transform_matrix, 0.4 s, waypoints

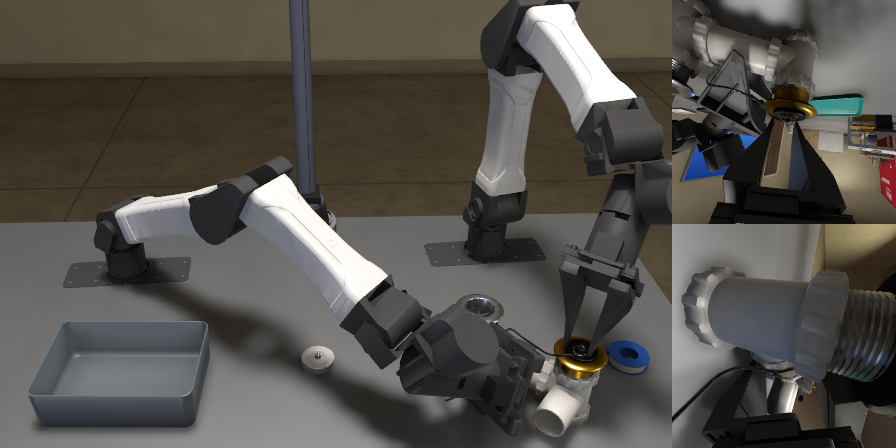R 374 255 35, -18 91 -37, -32 30 90, 53. L 426 299 118, 54 -47 -70, 65 76 -1, 26. Camera 1026 -55 677, -84 9 -53, 10 99 0
right matrix: -0.930 -0.320 -0.183 0.374 -0.283 0.302 0.910 0.255 -0.236 0.898 -0.371 0.035; gripper: 0.053
left matrix: -0.538 0.651 0.535 0.426 0.450 0.759 -0.471 0.299 -0.713 -0.013 -0.701 0.118; gripper: 0.026

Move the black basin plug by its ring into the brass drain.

right matrix: -0.934 -0.313 -0.172 0.391 -0.271 0.308 0.912 0.239 -0.233 0.898 -0.373 0.044
left matrix: -0.547 0.643 0.536 0.413 0.450 0.766 -0.459 0.313 -0.706 -0.010 -0.708 0.151
